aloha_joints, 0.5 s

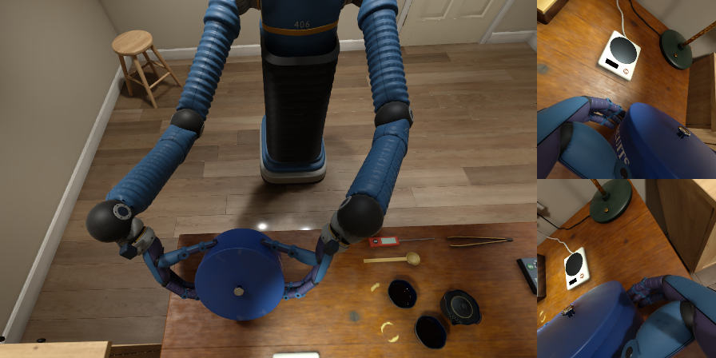R joints 66 21 -9 61 59 -92 72, 989 -291 140, -1 94 -34, 63 -26 -73, 116, tips 15 -28 138, 23 113 142, 6 111 142, -11 112 137. L joints 74 5 -39 60 61 -71 96, 992 -141 140, -4 -94 -33, -64 -23 73, 116, tips 15 29 138, 23 -113 142, 6 -111 142, -11 -112 137. Torso joints 238. Camera 1132 -131 767, -52 -2 -85, 2 100 -4
[1.283, 0.085, -0.689, 1.044, 1.058, -1.241, 1.678, 1.00, 0.015, 0.029, 0.138, 0.023, -0.113, 0.142, 0.006, -0.111, 0.142, -0.011, -0.112, 0.137, 1.152, 0.364, -0.149, 1.072, 1.026, -1.606, 1.253, 1.00, 0.015, -0.028, 0.138, 0.023, 0.113, 0.142, 0.006, 0.111, 0.142, -0.011, 0.112, 0.137, 0.238]

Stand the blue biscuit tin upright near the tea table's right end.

[1.202, 0.118, -0.737, 1.152, 0.929, -0.961, 1.534, 0.95, 0.018, 0.013, 0.144, 0.023, -0.093, 0.146, 0.006, -0.107, 0.143, -0.011, -0.111, 0.137, 1.031, 0.369, -0.108, 1.184, 1.057, -1.342, 1.004, 0.93, 0.017, -0.015, 0.143, 0.023, 0.092, 0.146, 0.007, 0.103, 0.142, -0.011, 0.111, 0.137, 0.238]
